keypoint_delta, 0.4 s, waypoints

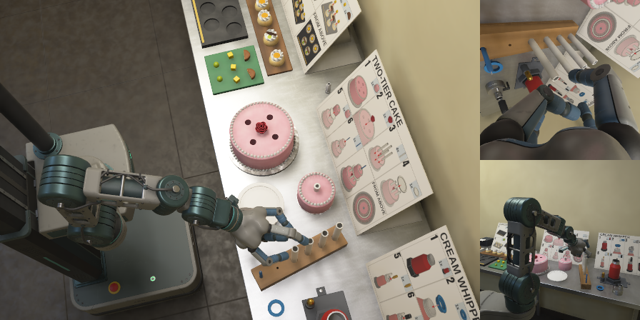R 22 1276 320, 73 67 -16, 65 -74 -15, 14, tips 0 28 121, 32 0 158, 0 62 157, -33 0 158. Base. Camera 2286, -6 92 39, 100 7 0

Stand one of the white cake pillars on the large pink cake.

R501503497503497495497504496t500500500i500500500m500500500r500500501 B500500500
